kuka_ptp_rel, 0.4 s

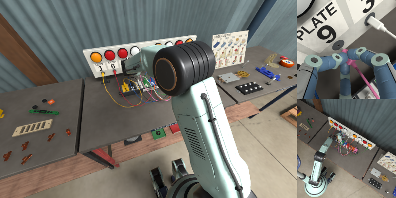R joints -14 29 85 -81 31 -117, 711 57 122, 76 -31 -57, -65 -39 -65, 4, tips 0 -5 142, 11 3 145, -12 4 145. Torso joints 160. Base. Head -18 50. Camera 54 186 567, 61 -20 -76, -31 -95 0

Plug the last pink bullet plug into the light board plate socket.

PTP_REL {A1 0.03, A2 2.44, A3 -5.38, A4 7.78, A5 1.52, A6 -8.35}
GRIP(16.0)
